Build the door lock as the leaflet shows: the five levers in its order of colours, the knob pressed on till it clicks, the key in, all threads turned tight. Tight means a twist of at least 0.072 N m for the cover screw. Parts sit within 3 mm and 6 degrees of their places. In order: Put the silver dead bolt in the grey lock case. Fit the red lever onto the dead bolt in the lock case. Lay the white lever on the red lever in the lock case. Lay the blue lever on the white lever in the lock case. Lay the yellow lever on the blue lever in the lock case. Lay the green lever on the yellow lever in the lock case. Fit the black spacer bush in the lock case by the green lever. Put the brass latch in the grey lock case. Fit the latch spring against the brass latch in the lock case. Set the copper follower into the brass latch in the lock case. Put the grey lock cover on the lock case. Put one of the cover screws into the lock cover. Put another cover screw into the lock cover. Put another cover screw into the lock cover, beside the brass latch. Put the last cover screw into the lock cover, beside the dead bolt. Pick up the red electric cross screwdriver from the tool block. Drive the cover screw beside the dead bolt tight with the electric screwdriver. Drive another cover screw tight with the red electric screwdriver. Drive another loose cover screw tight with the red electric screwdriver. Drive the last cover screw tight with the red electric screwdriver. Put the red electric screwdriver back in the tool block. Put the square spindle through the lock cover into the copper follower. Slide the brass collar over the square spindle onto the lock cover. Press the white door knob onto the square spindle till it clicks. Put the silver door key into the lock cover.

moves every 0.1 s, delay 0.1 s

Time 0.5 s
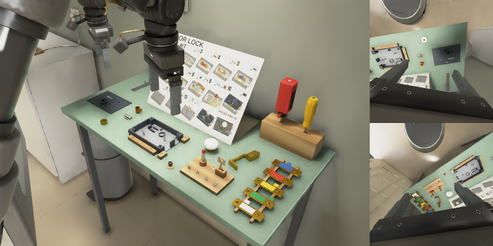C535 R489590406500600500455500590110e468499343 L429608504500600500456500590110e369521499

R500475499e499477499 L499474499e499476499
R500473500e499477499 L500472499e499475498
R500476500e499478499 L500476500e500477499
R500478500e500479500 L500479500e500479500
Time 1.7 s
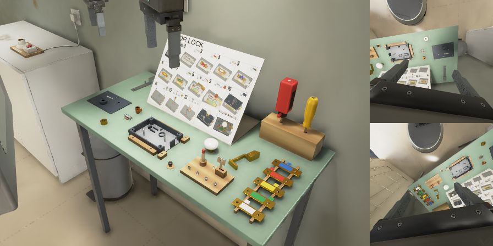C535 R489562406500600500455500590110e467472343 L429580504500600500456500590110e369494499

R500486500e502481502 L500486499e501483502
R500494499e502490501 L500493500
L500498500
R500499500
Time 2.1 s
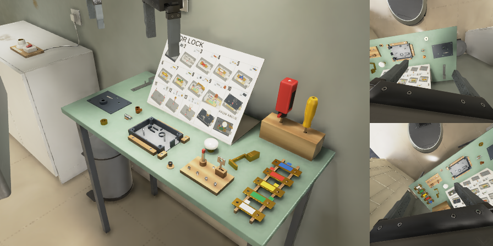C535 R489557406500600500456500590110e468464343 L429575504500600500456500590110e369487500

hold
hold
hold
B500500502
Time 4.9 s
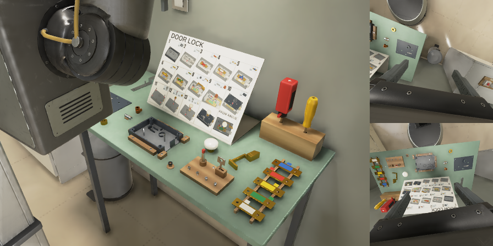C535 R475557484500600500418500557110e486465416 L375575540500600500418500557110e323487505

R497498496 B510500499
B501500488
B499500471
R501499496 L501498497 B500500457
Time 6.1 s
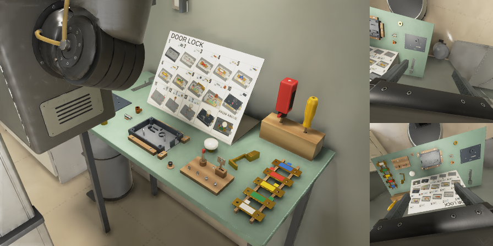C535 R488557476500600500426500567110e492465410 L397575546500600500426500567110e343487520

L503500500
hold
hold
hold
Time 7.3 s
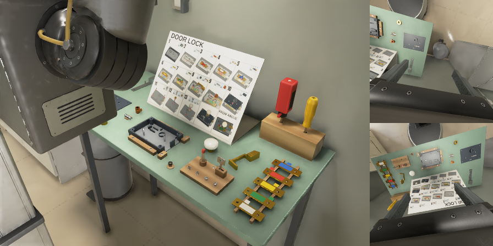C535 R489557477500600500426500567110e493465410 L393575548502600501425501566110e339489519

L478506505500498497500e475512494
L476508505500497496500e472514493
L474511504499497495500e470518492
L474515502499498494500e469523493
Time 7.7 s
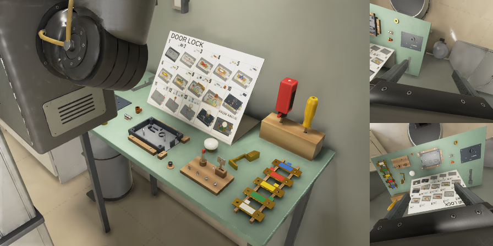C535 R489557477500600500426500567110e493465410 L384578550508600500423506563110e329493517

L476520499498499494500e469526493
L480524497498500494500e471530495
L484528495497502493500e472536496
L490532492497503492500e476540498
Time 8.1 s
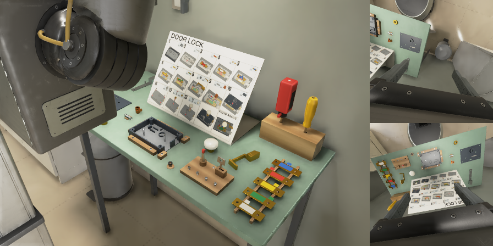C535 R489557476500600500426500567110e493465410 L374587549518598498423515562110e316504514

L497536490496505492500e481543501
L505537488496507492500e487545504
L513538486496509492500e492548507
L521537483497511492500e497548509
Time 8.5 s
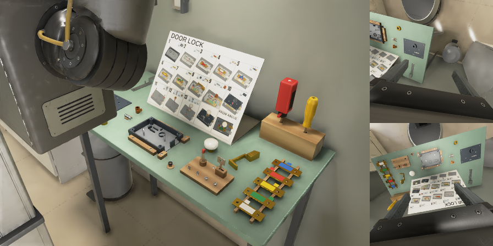C535 R489557477500600500426500567110e493465410 L375604544530595489433530568110e306527514

L529536481497514492500e505549514
L536534480498517492500
L540530480499518492500
L544527478499520493500e526537522
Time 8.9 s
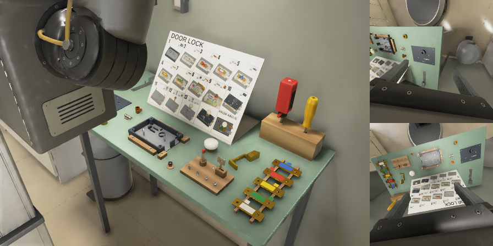C535 R489557477500600500426500567110e493465410 L387617537537591479451538579110e309542519

L546522478501522494500e533530524
L549517479503524494500e539523526
L547514479504525495500e542517525
L542510481506525497500e543511523
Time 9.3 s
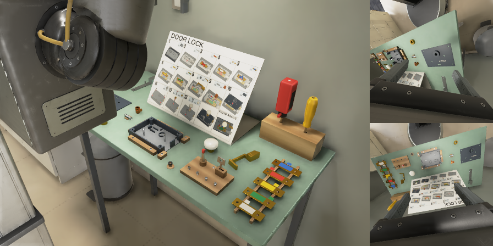C535 R489557477500600500426500567110e492465410 L406626529536588469482539590110e322555529

L538506483508525498500e546503523
L533503487509524499500e546495521
L529501490509524500500e544489518
L525499494510523501500e545484516
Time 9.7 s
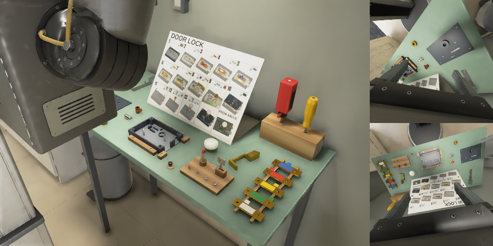C535 R489557477500600500426500567110e492465410 L421628522527591468517529594110e340557538

L520498498511522502500e542481513
L516496501512521502500e540477511
L513495504512519503500e536475507
Re501499500 L510493507511517503500e533474505
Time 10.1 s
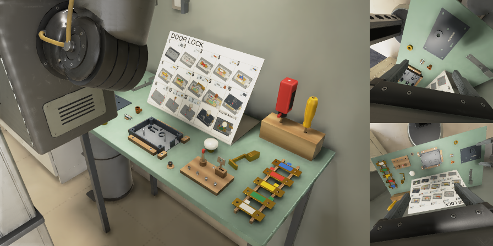C535 R489557477500600500426500567110e492465410 L429627522515596476546515588110e358549544

L507492509511515504500e529473503
L505492510511514504500e526474501
L504492511510512504500e522478500
L502492511508510503500e518481498
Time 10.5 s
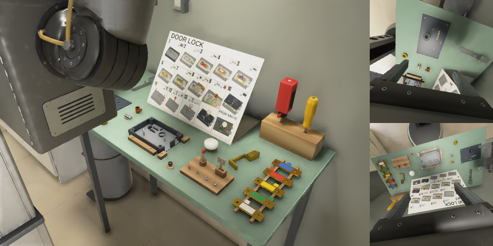C535 R489557477500600500426500567110e493465410 L432624526506599489563505577110e370538545

L501493510507508503500e515482498
L500494508506506503500e512484498
L500495506505504502500
L501497504503503501500
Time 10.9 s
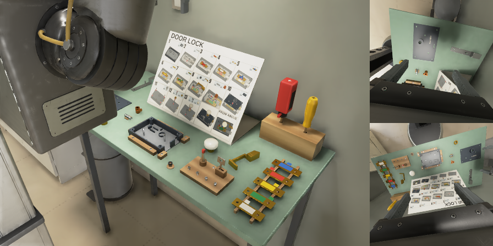C535 R489557477500600500426500567110e493465410 L432621530501600498571501570110e377531544

L500499502
hold
hold
hold
R501501499 L501500500500500500497
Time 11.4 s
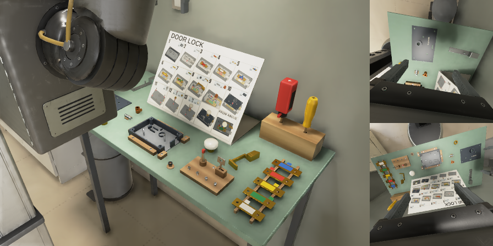C535 R489557477500600500426500567110e493465410 L432621531500600500573500569110e378530544

R503506497500502500500 L503503503
R507514494500504500492 L506508507500500500488
R515527489500508500500 L511516514
R522539483500511500479e534514503 L517523522500500500484
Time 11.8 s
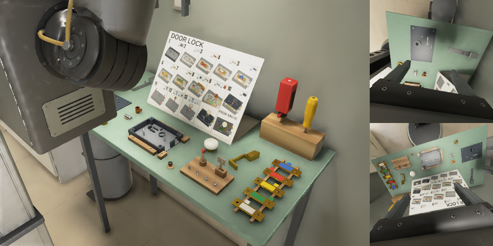C535 R490560475500600500428500569109e494465410 L433622532500600500573500569095e379531544

R531547476500516500500e548521501 L524528530
R539551470500520500481e563531497 L530530538501500500482
R545551465500524500500e572540489 L535530544501500500500
R549550461500526500476e575549481 L538529548501500500491
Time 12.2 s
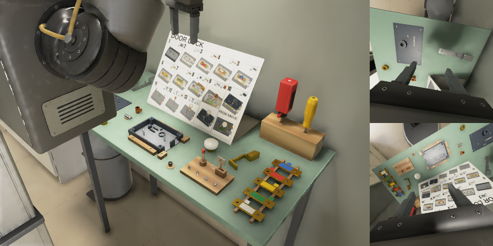C535 R502578466500600500445500584074e513474411 L442633544500600499573500569065e388538544

R551551458500527500500e572555474 L536530547
R551550459500527500483e564558469 L532529541
R550550459500528499500e557560463 L526529535
R550551459500528499493e547560459 L521526528
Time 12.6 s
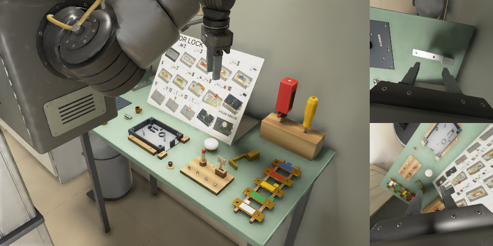C535 R523599450499600500480500598038e543496400 L457646563499600499573501569056e408548539

R551551459500528499500e538558456 L514520519
R551550459500528500500e530554453 L510512511
R550549459500527500500e522551454 L505505505
R549550460500526499500e515545457
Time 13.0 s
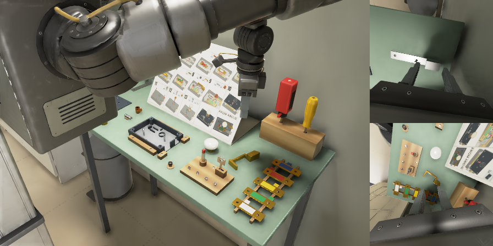C535 R544621433499600500521500598031e560521382 L463655571500600500573501569056e423559530

R546550464500525499500e510546461
R541549469500523499500e506542469
R534548474500519499500e503535481
R527544481501514499500e501527491
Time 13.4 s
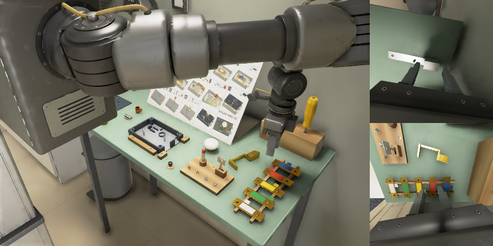C535 R563642417500600499554501584031e565540366 L464655572500600500573500569056e424560530

R518533488501509499500
R511520494501505500500
R505508499501502500500
hold
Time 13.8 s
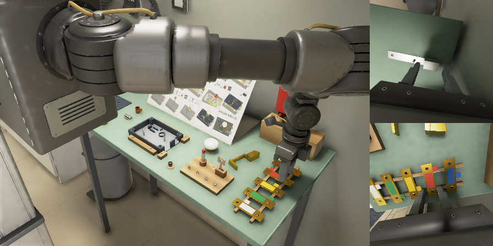C535 R572656410500600499567501575031e565548363 L464655572500600500573500569056e424559530

hold
hold
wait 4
L500503499500499500500
L500507499
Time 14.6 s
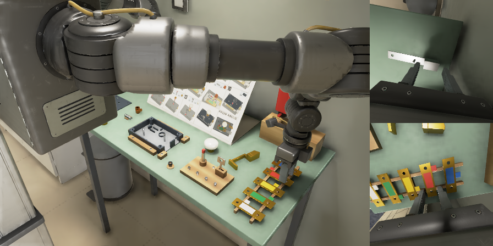C535 R572657411500600500567500574031e565549363 L464655572500600500573500569056e424560530

L500515499
L500519500
L500514500
L500506500
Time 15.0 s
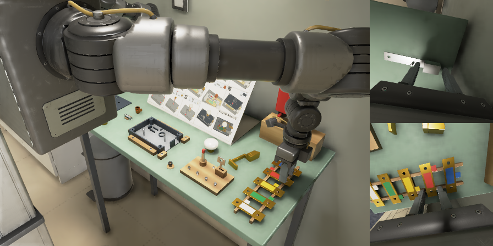C535 R572657411500600500567500574031e565549363 L464660572500600500572500569056e426565527

R499499500
hold
L500500500500500500460
L500500500500500500460
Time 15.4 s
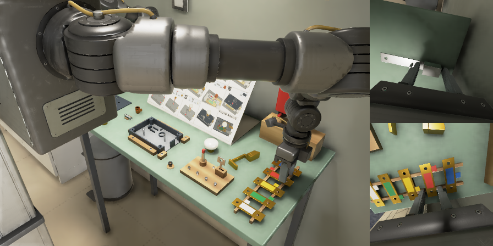C535 R572657411500600500567500574031e565549363 L464662572500600500572500569056e427566526

L500500500500500500460
L499500500500500500460
R500500500 L499500500500500500490
L499500500500500500490
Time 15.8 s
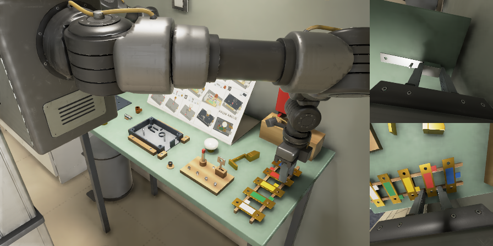C535 R572657411500600500567500574031e565549363 L464662572500600500572500569040e427566526

L500500500500500500490
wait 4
L500498500
L500495500
L498489497500501500500
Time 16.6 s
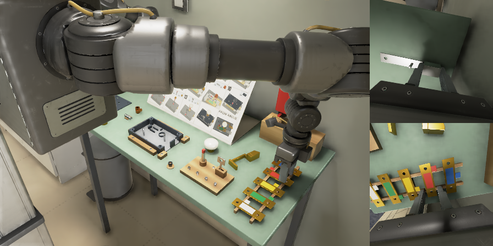C535 R572657411500600500567500574031e565549363 L464662572500600500572500569040e427566526

L496485492500503500500
L492482483500506500500
L488481473499509500500
L485480462499514500500e463471522
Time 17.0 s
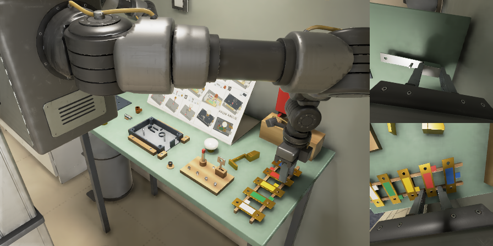C535 R572657411500600500567500574031e565549363 L462656567500600501576500565040e419559533

L485480452499517500500e466473517
L488482442499520500500e476477512
L493483436499522500500
L501487433499523501500
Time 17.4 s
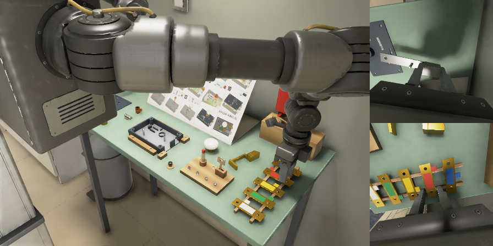C535 R572657411500600500567500574031e565549363 L456649546500600501590499543040e405548540

L509490433499524501500
L516496434499524501500
L521499433499523500500
L523502432500523501500e547502477
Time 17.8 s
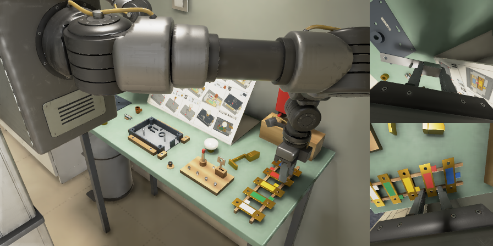C535 R572657411500600500567500574031e565549363 L461645519500600500599500511040e410544538

L523502432500523501500e549501472
L522502434500523500500e548502469
L522502433499523500500
L522502434500523500500
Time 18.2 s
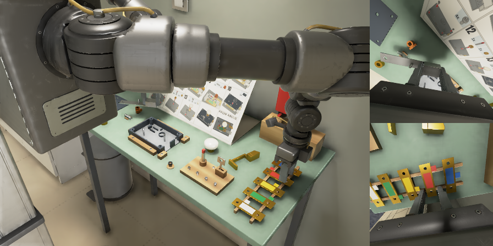C535 R572657411500600500567500574031e565549363 L471646491500600500597500477040e430545528

L522502435500523500500
L521502438500521500500
L519503443499520500500
L515506453500517500500e527504461
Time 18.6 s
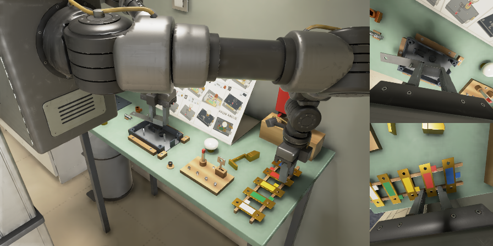C535 R572657411500600500567500574031e565549363 L480648464500600500585501448040e448548510

L511507463500513500500e520504468
L507506476500508500500e514504476
L505504485499505499500
hold
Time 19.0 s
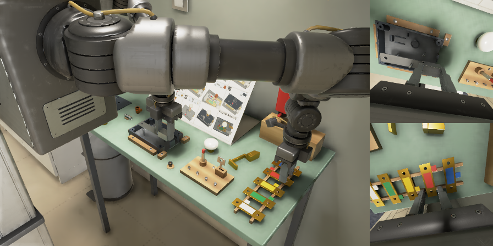C535 R572657411500600500567500574031e565549363 L484650450499600500575501434040e457550496

L501500499500501500500
L500499500
hold
hold
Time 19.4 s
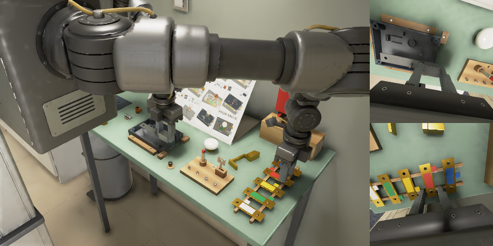C535 R572657411500600500567500574031e565549363 L485651450500600500574500433040e458551495

hold
hold
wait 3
R499502500 L499500500
R498504500500501500500 L498502500
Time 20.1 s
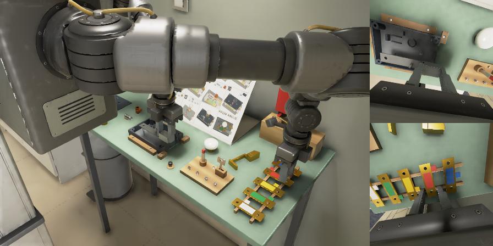C535 R572657411500600500567500574031e565549363 L485651449500600500574500433040e458551495

R498507500 L498505500
R499508500 L499508500
R500506500 L500509500
R500503500 L500508500e498512501
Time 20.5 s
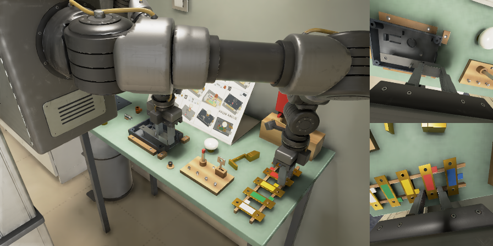C535 R572660411500600500568500574031e565550364 L484654449500600500574500433040e458553495

L500505500
hold
hold
R500500500500500500469
hold
